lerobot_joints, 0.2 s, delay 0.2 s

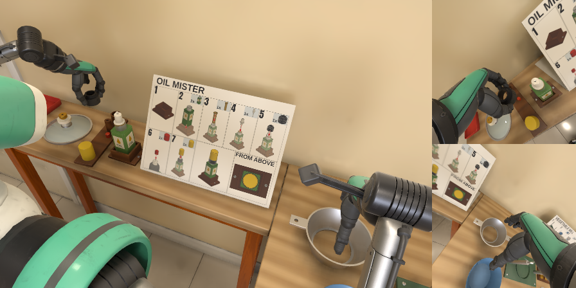R joints -23 68 75 113 85 -98 1, 352 -510 245, 0 0 -100, 100 0 0, 96, tips 15 -12 123, 21 106 124, 4 106 125, -13 107 122, -28 104 102. L joints 101 68 -71 122 74 -83 51, 488 220 212, 0 -1 -100, -100 4 0, 37, tips 15 -18 124, 24 -69 125, 6 -70 125, -10 -43 56, -22 -42 51. Torso joints 230. Base. Camera -27 -414 705, 67 30 -68, 43 -90 3
{"right_j1.pos": -23.3, "right_j2.pos": 67.7, "right_j3.pos": 75.1, "right_j4.pos": 112.8, "right_j5.pos": 84.5, "right_j6.pos": -97.9, "right_j7.pos": 1.2, "right_grip.pos": 100, "right_thumb_x.pos": 14.9, "right_thumb_y.pos": -12.0, "right_thumb_z.pos": 123.1, "right_index_x.pos": 21.1, "right_index_y.pos": 105.6, "right_index_z.pos": 124.2, "right_middle_x.pos": 3.9, "right_middle_y.pos": 106.3, "right_middle_z.pos": 125.3, "right_ring_x.pos": -12.6, "right_ring_y.pos": 106.7, "right_ring_z.pos": 121.6, "right_little_x.pos": -28.2, "right_little_y.pos": 104.3, "right_little_z.pos": 102.2, "left_j1.pos": 100.8, "left_j2.pos": 68.3, "left_j3.pos": -71.3, "left_j4.pos": 121.9, "left_j5.pos": 73.7, "left_j6.pos": -83.3, "left_j7.pos": 50.5, "left_grip.pos": 38, "left_thumb_x.pos": 15.0, "left_thumb_y.pos": -17.6, "left_thumb_z.pos": 124.3, "left_index_x.pos": 24.4, "left_index_y.pos": -69.2, "left_index_z.pos": 125.4, "left_middle_x.pos": 6.2, "left_middle_y.pos": -69.6, "left_middle_z.pos": 124.8, "left_ring_x.pos": -10.1, "left_ring_y.pos": -42.5, "left_ring_z.pos": 56.0, "left_little_x.pos": -21.9, "left_little_y.pos": -41.8, "left_little_z.pos": 50.8, "t1.pos": 229.7, "forward.pos": 0.0, "left.pos": 0.0, "turn_left.pos": 0.0}

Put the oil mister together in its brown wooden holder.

{"right_j1.pos": -23.3, "right_j2.pos": 67.7, "right_j3.pos": 75.1, "right_j4.pos": 112.8, "right_j5.pos": 84.6, "right_j6.pos": -97.9, "right_j7.pos": 1.2, "right_grip.pos": 100, "right_thumb_x.pos": 14.9, "right_thumb_y.pos": -12.0, "right_thumb_z.pos": 123.1, "right_index_x.pos": 21.1, "right_index_y.pos": 105.6, "right_index_z.pos": 124.3, "right_middle_x.pos": 3.9, "right_middle_y.pos": 106.3, "right_middle_z.pos": 125.3, "right_ring_x.pos": -12.6, "right_ring_y.pos": 106.7, "right_ring_z.pos": 121.6, "right_little_x.pos": -28.2, "right_little_y.pos": 104.3, "right_little_z.pos": 102.2, "left_j1.pos": 105.4, "left_j2.pos": 53.0, "left_j3.pos": -74.4, "left_j4.pos": 119.3, "left_j5.pos": 67.8, "left_j6.pos": -98.0, "left_j7.pos": 74.2, "left_grip.pos": 23, "left_thumb_x.pos": 16.8, "left_thumb_y.pos": -37.3, "left_thumb_z.pos": 120.3, "left_index_x.pos": 22.9, "left_index_y.pos": -59.9, "left_index_z.pos": 123.2, "left_middle_x.pos": 5.6, "left_middle_y.pos": -61.5, "left_middle_z.pos": 122.1, "left_ring_x.pos": -10.2, "left_ring_y.pos": -42.7, "left_ring_z.pos": 55.8, "left_little_x.pos": -21.4, "left_little_y.pos": -41.6, "left_little_z.pos": 50.8, "t1.pos": 230.1, "forward.pos": 0.0, "left.pos": -0.1, "turn_left.pos": 0.0}
